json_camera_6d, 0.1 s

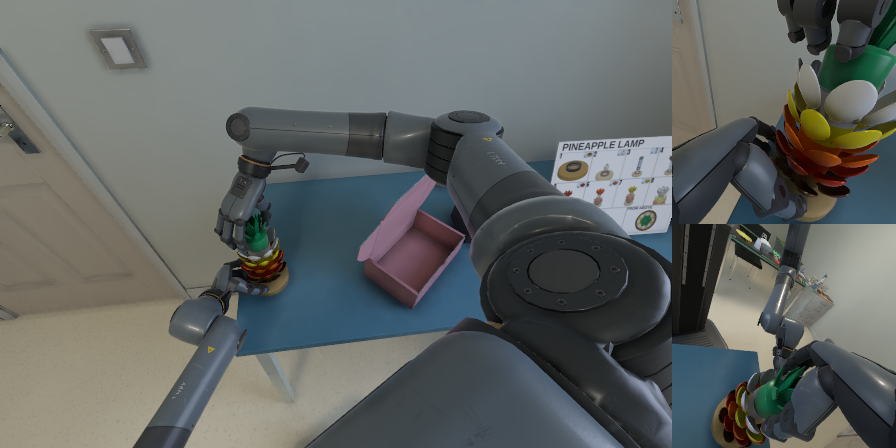R -180 19 674, -1 63 78, -54 65 -53, 60, tips 17 9 123, 27 85 125, 6 85 125, -16 85 121. L -206 138 789, 59 14 79, 61 57 -55, 43, tips 18 -5 123, 27 -84 125, 6 -44 73, -13 -41 65. Base. Head -35 50. Camera 719, 0 -64 -76
{"right": {"position": [-0.180, 0.019, 0.674], "rotation": [0.843, 0.426, -0.328, -0.538, 0.653, -0.533], "gripper": 0.060, "thumb": [0.017, 0.009, 0.123], "index": [0.027, 0.085, 0.125], "middle": [0.006, 0.085, 0.125], "ring": [-0.016, 0.085, 0.121]}, "left": {"position": [-0.206, 0.138, 0.789], "rotation": [0.528, -0.810, -0.255, 0.609, 0.570, -0.552], "gripper": 0.043, "thumb": [0.018, -0.005, 0.123], "index": [0.027, -0.084, 0.125], "middle": [0.006, -0.044, 0.073], "ring": [-0.013, -0.041, 0.065]}, "base": [0.000, 0.000, 0.000], "head": [-0.612, 0.874]}

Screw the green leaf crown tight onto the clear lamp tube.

{"right": {"position": [-0.181, 0.020, 0.678], "rotation": [0.979, 0.163, -0.121, -0.203, 0.754, -0.625], "gripper": 0.060, "thumb": [0.017, 0.008, 0.123], "index": [0.027, 0.085, 0.125], "middle": [0.006, 0.086, 0.125], "ring": [-0.016, 0.085, 0.121]}, "left": {"position": [-0.207, 0.152, 0.800], "rotation": [0.525, -0.822, -0.219, 0.610, 0.543, -0.577], "gripper": 0.042, "thumb": [0.017, -0.006, 0.123], "index": [0.027, -0.083, 0.125], "middle": [0.006, -0.044, 0.073], "ring": [-0.013, -0.041, 0.065]}, "base": [0.000, 0.000, 0.000], "head": [-0.609, 0.874]}
